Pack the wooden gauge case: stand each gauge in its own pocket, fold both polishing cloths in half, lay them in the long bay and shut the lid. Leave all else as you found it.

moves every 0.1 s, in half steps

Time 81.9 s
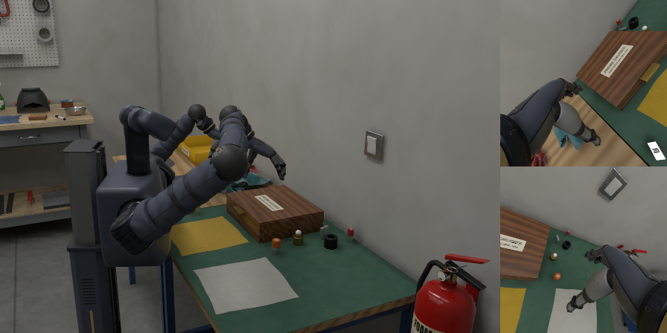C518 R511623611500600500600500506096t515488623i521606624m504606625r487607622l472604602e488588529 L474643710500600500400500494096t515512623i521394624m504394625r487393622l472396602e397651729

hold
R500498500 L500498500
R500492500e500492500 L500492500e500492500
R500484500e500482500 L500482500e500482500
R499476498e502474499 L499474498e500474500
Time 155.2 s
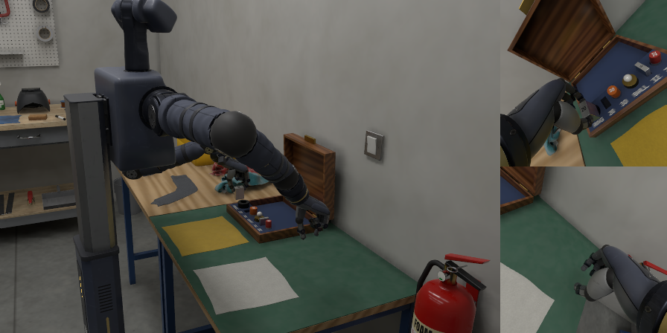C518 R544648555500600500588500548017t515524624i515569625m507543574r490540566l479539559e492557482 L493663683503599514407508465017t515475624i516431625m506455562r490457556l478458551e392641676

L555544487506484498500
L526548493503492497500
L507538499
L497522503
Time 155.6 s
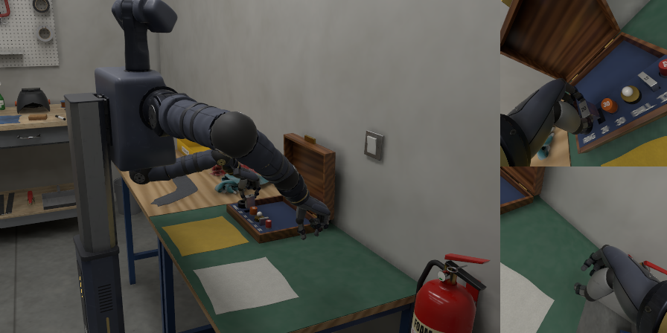C518 R545648555500600500588500548017t515524624i515569625m507543574r490540566l479539559e492557482 L501670681503599516410510458017t516475624i516431625m506455562r490457556l478458551e398643670

hold
hold
L499498498
hold
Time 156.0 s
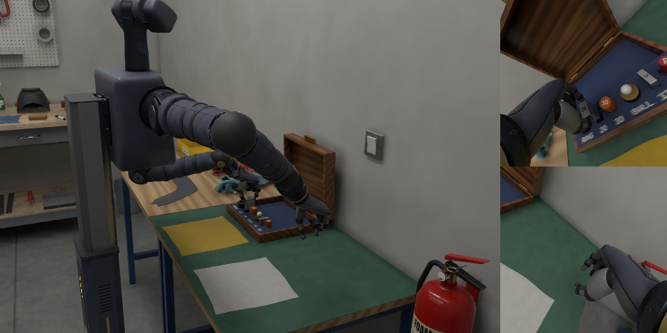C518 R545648555500600500588500548017t515524624i515569625m507543574r490540566l479539559e492557482 L500672681503599516410510459017t515475624i516431625m506455562r490457556l478458551e398643670

hold
hold
L498498501
hold
hold
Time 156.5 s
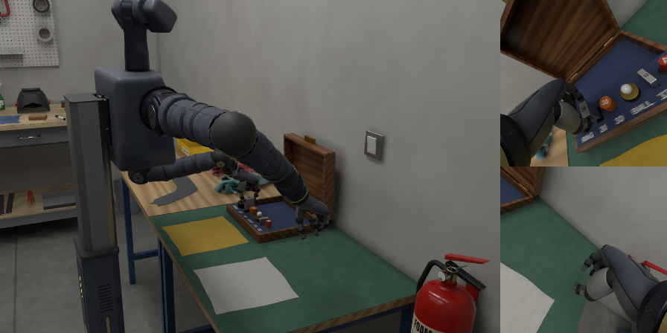C518 R544648555500600500588500548017t515524624i515569625m507543574r490540566l479539559e492557482 L500672681503599516410510459017t515475624i516431625m506455562r490457556l478458551e398643670

hold
L499502498
L497506500497498500500
L496508495
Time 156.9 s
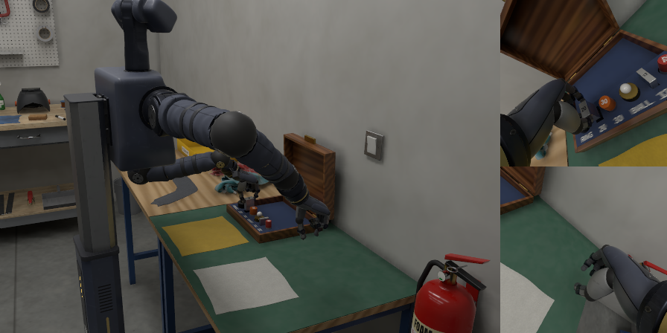C518 R544648555500600500588500548017t515524624i515569625m507543574r490540566l479539559e492557482 L500673681503599516410510458017t516475624i516431625m506455562r490457556l478458551e397643670

L498504491
L497502487e496500501
L495502488e495498510
L497504500493500501500e498496515
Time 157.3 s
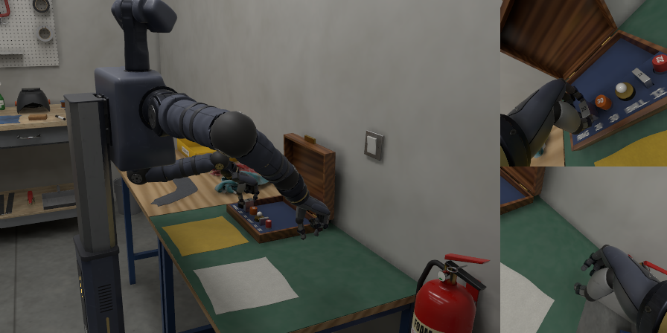C518 R545648555500600500588500548017t515524624i515569625m507543574r490540566l479539559e492557482 L499674679504599515410510458017t515475624i516431625m506455562r490457556l478458551e396643670

L499510508483500504500
L502516514477500504500
L502522517477500504500
L502518511484500503500
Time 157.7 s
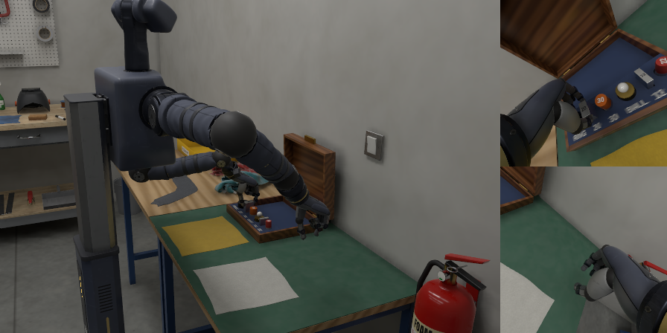C518 R544648555500600500588500548017t515524624i515569625m507543574r490540566l479539559e492557482 L500677681502600503410503457017t515474624i516430625m506455562r490457556l478458551e397642673

L501512504
L500506500
hold
hold
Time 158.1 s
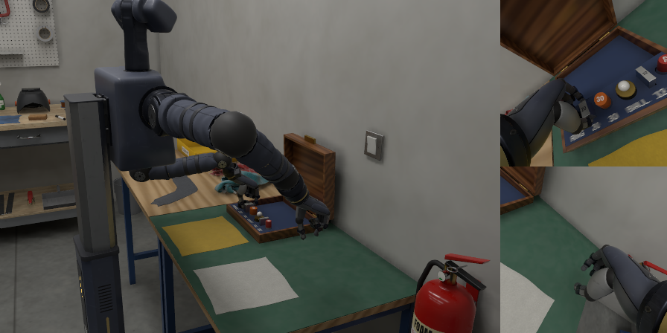C518 R544648555500600500588500548017t515524624i515569625m507543574r490540566l479539559e492557482 L500679682500600498410500457017t515475624i516430625m506455562r490457556l478458551e398642674

hold
hold
L500500500t502486496i502515496
Lt500495499i500505499
Lt500501500i500499500
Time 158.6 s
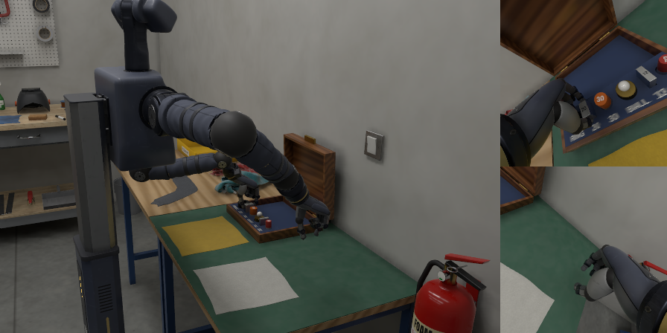C518 R544648555500600500588500548017t515524624i515569625m507543574r490540566l479539559e492557482 L500680682501600498410500457018t515475624i516430625m506455562r490457556l478458551e398642674

Lt500502500i500498500
Lt500503500i500497500
Lt500504500i500496500
Lt500505500i500496500m500501505r500502504l500502504
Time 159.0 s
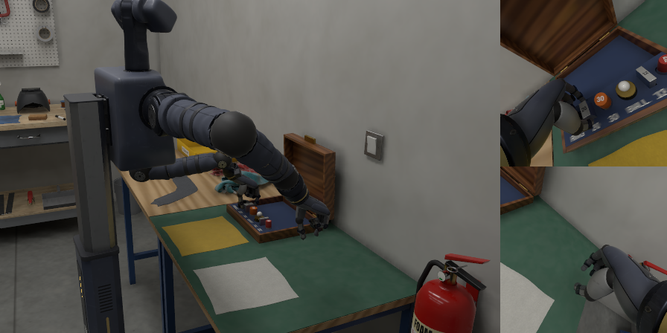C518 R544648555500600500588500548017t515524624i515569625m507543574r490540566l479539559e492557482 L500679682501600498410500457024t515479624i515426626m506455562r490457556l478458551e398642674

Lm500501506l500501503
Lt500502500m500500506r500502507l501502506
Lm500500506r500500504
L500498500m500501505r500500502l500500503
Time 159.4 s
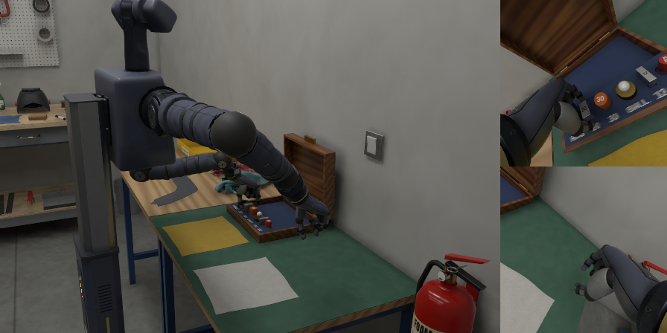C518 R544648555500600500588500548017t515524624i515569625m507543574r490540566l479539559e492557482 L500679682500600498410500457027t515482624i515424625m507455570r490459562l479460556e398642674

L500486500m500501504r500500502l500500502
L500470500r500500502
L500444500m500500501l501501502
L494426500r500500502
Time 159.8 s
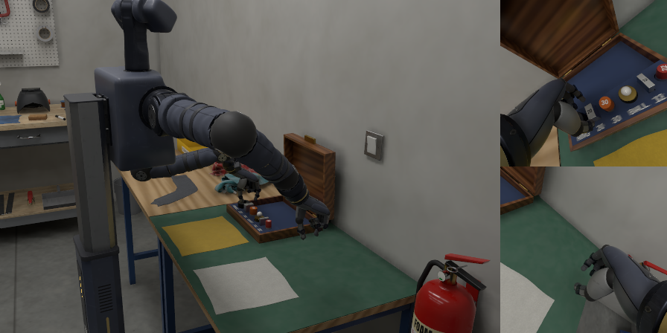C518 R544648555500600500588500548017t515524624i515569625m507543574r490540566l479539559e492557482 L500671682501600499410500457027t515482624i515424625m506456574r490459564l479461559e399641674

L475428490
L456446480501502502500r500501501
L456470480
L467488484
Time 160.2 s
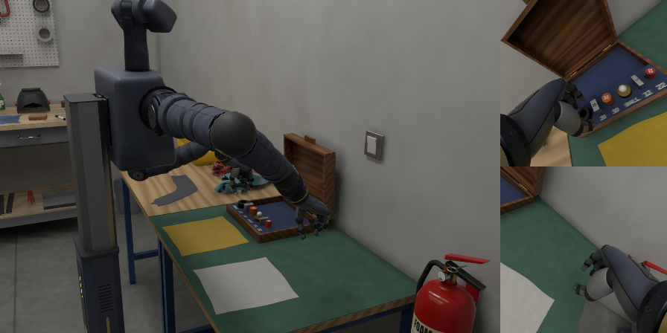C518 R544648555500600500588500548017t515524624i515569625m507543574r490540566l479539559e492557482 L492661678501600499409500458027t515482624i515424625m506456574r490460566l479461559e396641675

L482498492
L496500498
hold
hold
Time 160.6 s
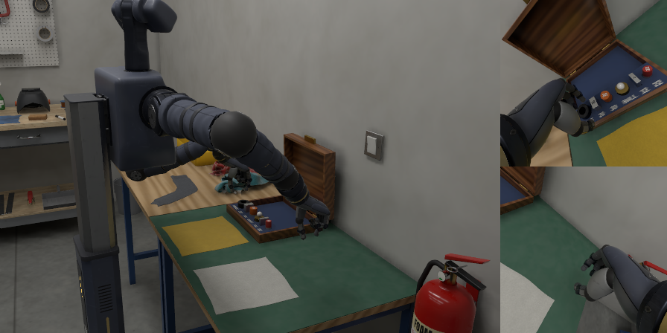C518 R545648555500600500588500548017t515524624i515569625m507543574r490540566l479539559e492557482 L491661678500600499409500458027t515482624i515424625m506456574r490460566l479461559e394641675

hold
hold
Lt500501500i500499500m500500501
Lt500507501i501491501m499499512
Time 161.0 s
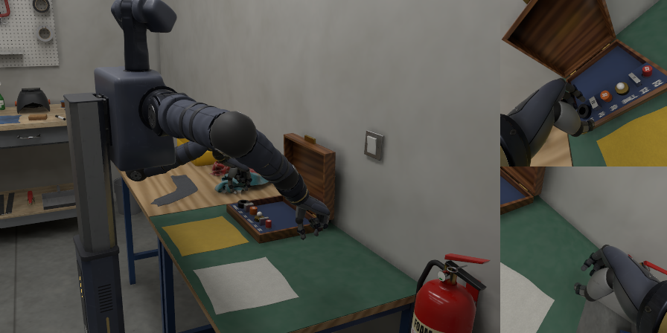C518 R544648555500600500588500548017t515524624i515569625m507543574r490540566l479539559e492557482 L491661678500600499409500458028t515483624i515423626m506457575r490460566l479461559e394641675

Lt500517501i504481501m498486535
Lt500525500i505478500m499463547
Lt500523498i506481498m501443537
Li505489498m502452516
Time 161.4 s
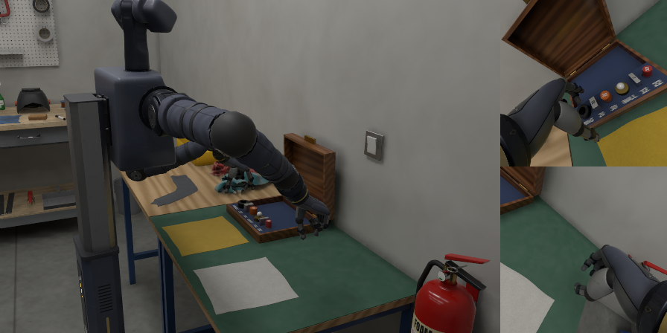C518 R544648555500600500588500548017t515524624i515569625m507543574r490540566l479539559e492557482 L491661678500600499409500458081t515507624i521399626m505422624r490460566l479461559e394641675

Lm501472502
hold
hold
Ri500501501
Rt500495502i500507502m499501506
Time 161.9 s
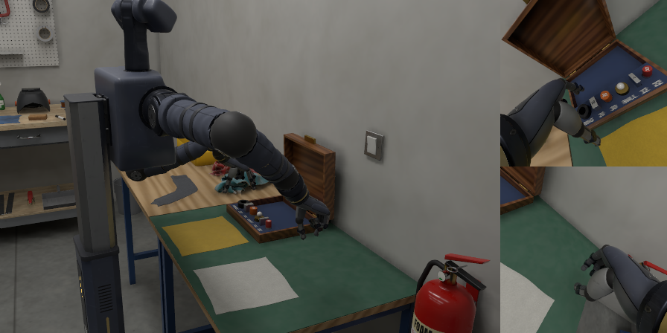C518 R544648555500600500588500548017t515524624i515570626m507543574r490540566l479539559e492557482 L491661678500600499409500458096t515512623i524396625m506394626r490460566l479461559e394641675

Rt500484502i502516502m499503522
Rt500472501i505527500m498525543
Rt500470498i507527498m497556544
Rt500479496i506518497m500550527
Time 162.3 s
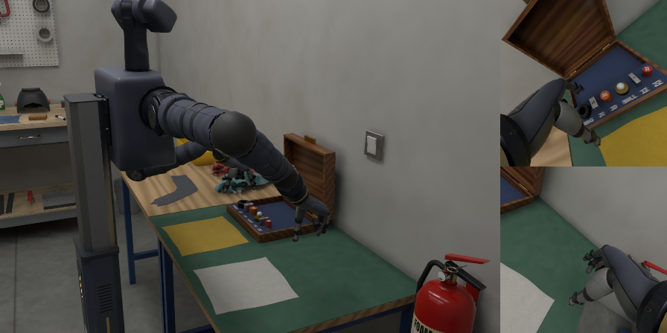C518 R544648555500600500588500548069t515498626i520597627m504567619r490540566l479539559e492557482 L491661678500600499409500458096t515512623i524396625m506394626r490460566l479461559e394641675

Ri504509498m502537507
Rt500496499m503517499
hold
hold
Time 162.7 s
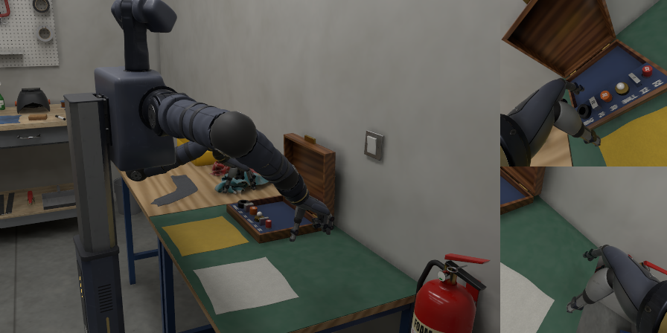C518 R544648555500600500588500548096t515488623i524604625m507606625r490540566l479539559e492557482 L491661678500600499409500458096t515512623i524396625m506394626r490460566l479461559e394641675

Rm500501500
R497502503t500509501i500495500m500494500 L497500500t500490502i500505501m500504500
R486508512t500512501i500488500m500487500 L486504496t500483502i500512501m500511500
R473516524t500513501i500490500m500488500 L469508492502502499500t500485501i500510500m500511500
R452530539500498497500t500513500i500494498m500488500 L446516486502504499500t500490500m500511500
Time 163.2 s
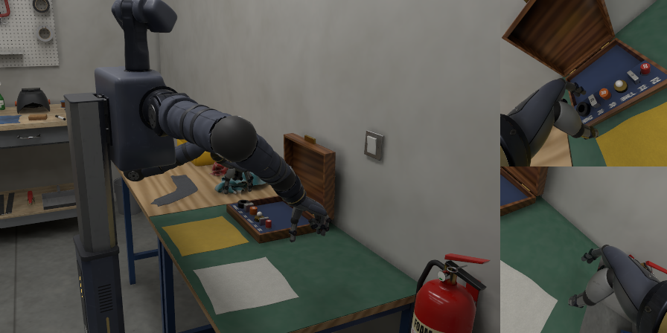C518 R542650558500600500588500548080t515499624i523593626m506595625r490540566l479539559e492561482 L488662677500600500409500458077t515498625i523408627m506404626r490460566l479461559e390641674

R434542555t500513500i500491499m500488500 L425522481500506497500t500491500i500507499m500511500
R425548563502498499500t500512500i500488500m500488500 L412526478502508496500t500488500i500510500m500512500
R423548564502498499500t500512500i500487500m500488500 L408528477502510496500t500489500i500511500m500512500e386468504
R422548566t500501500i500499500m500499500 L408528477500508497500t500492500i500511500m500512500e388458505
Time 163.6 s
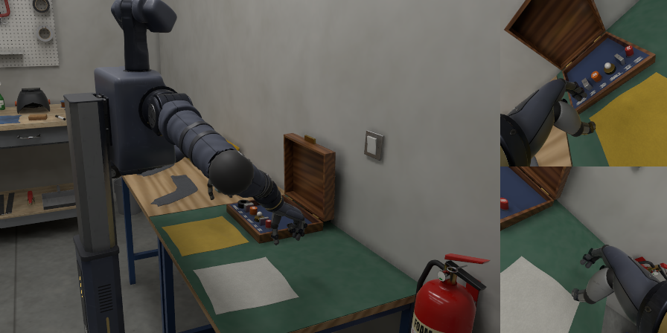C518 R527660570502600501587498550052t515514624i523581625m506581625r490540566l479539559e490581484 L470667672503600501407503463053t515485625i523417626m506418626r490460566l479461559e368637674

R423546567502498499500t501511499i500495500m500495499r500501499l500500499 L408528477502508499500t500498499i500502499m500503499
R423544567t500501500i500496500m500496500r500501500l500500501e472608538 L408528477503508497500t501484497i499508499m500508498r500499498l500499498
R420538567500498497500t500503500e470604545 L412532478502508496500t500498499i500502499m500503499r500499500l500499500
R419530571500496497500t500504500l500500501 L428548481500506497500t501487497i500509499m500509498r500500499l500500499
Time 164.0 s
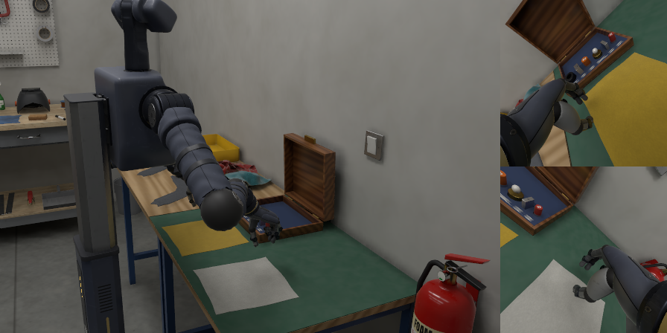C518 R510669585503600501586497551042t515519624i523576625m506576625r490541566l479539560e484605492 L451673667505600502405506469033t516474623i523426625m506427624r490459565l479460558e346625673

R416526571t501519496i499492499m500493498r500500498l500500498 L447558485500504500500t499507501i501500501m500499501r500501501l500500501
R419520571502498499500t500499500i501500500m500499500r500499500l500500499 L470550489
R419514571502498499500i501500501 L486534493r500500501l500500501
R416510571502496499500i501503501r500500501 L495518497i500499500
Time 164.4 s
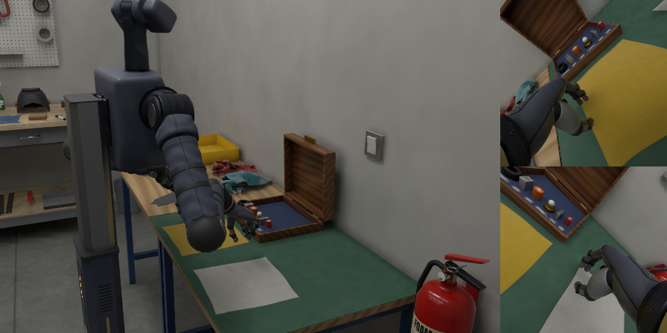C518 R495673598504600502585495552031t515527623i524573625m506572624r490540565l478539559e474625505 L443682665506600502405506471038t515479624i524426626m506427625r490460565l478461559e339621669

R414506572e450564573
R416502574t500499500e451556577
R419504571502498499500e448548574
R424524556e449534557 L501500502
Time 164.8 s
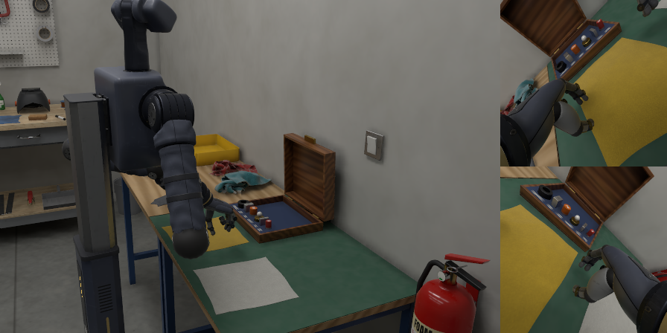C518 R474674615505600503584494554040t515519624i524574626m506574625r490540566l478539559e462637521 L443684665506600502405506471040t515481624i524426625m506426625r490460566l478461559e339621669

R435542538502498499500
R459544517
R480538501
R496522495
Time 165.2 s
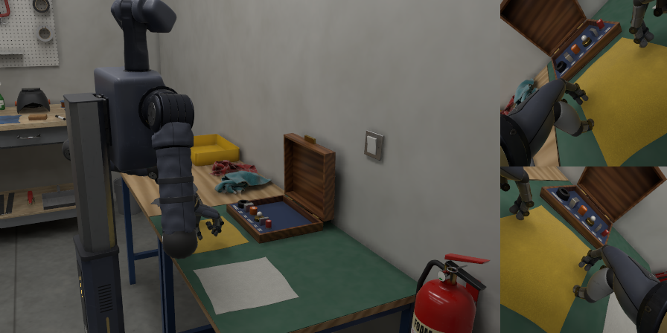C518 R464683621506600503584493554040t515519624i524574626m506574625r490540566l478539559e456640525 L443684665506600502405506471040t515481624i524426625m506426625r490460566l478461559e339621669

hold
hold
hold
R502510499500498500500 L499510498500498500500
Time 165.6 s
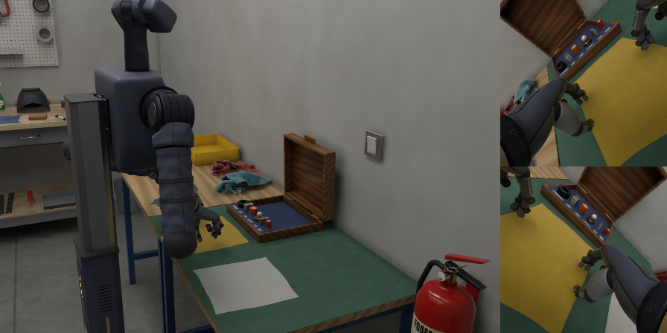C518 R464684620505600504584493554040t515519624i524574626m506574625r490540566l478539559e456640525 L443684665506600502405506471040t515481624i524426625m506426625r490460566l478461559e339621669

R503520497 L499520496
R503526497500496500500 L500526494500498500500
R503528497 L500528494
R502526499 L499526498500498500500
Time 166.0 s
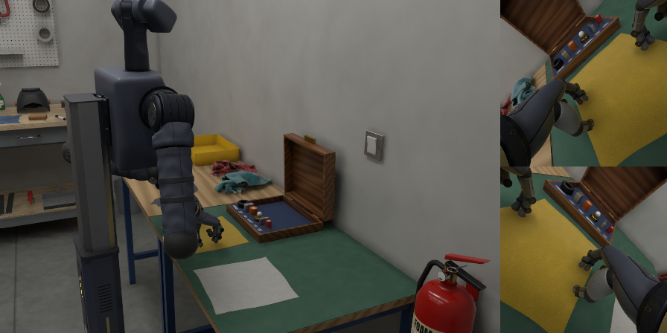C518 R465688620505600504582493556040t515519624i524574626m506574625r490540566l478539559e457639524 L443688664505600502405506470040t515481624i524426625m506426625r490460566l478461559e340622666

R500520500 L498520501
R500510500 L500510500
R500508500
hold
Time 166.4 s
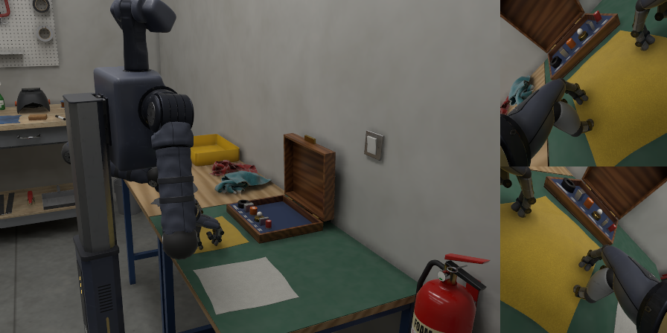C518 R465691620505600504582493556039t514520624i524574626m506574625r490540566l478539559e456639524 L443691664505600502405506469040t514481624i524426625m506426625r490460566l478461559e340623665

Rt501499501 Lt501500501
Lt502499501
R506506500t502499501 L503506503
R511506504e512502505 L508506506
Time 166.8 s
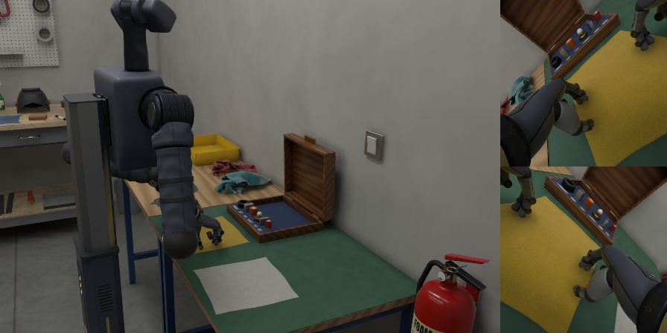C518 R465691620505600504582494556040t514519624i524574626m506574625r490540566l478539559e457639524 L443691664505600502405505469041t514481625i524426625m506426625r490460566l478461559e340623665

R521506508 L519506510t502499500
R530506513 L529506515t502497500
R536506517t502505500 L534506518t502493499
R539506517t501511499 L536506519t501488499
